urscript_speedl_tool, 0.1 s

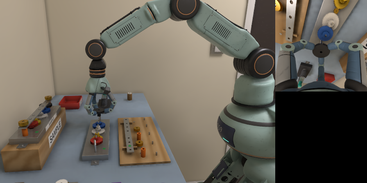R -152 313 760, -1 100 0, -100 -1 -1, 38, tips 0 -27 132, 23 13 132, -24 14 132. Base. Camera 1236, 0 28 96, 100 -1 0

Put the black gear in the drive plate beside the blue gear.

speedl(in_tool([0.000, 0.000, 0.016, 0.00, 0.00, 0.00]), a=5)
rq_move(214)
set_thumb([0.000, 0.000, 0.000])
set_index([0.000, 0.000, 0.000])
set_middle([0.000, 0.000, 0.000])
set_base([0.000, 0.000, 0.00])
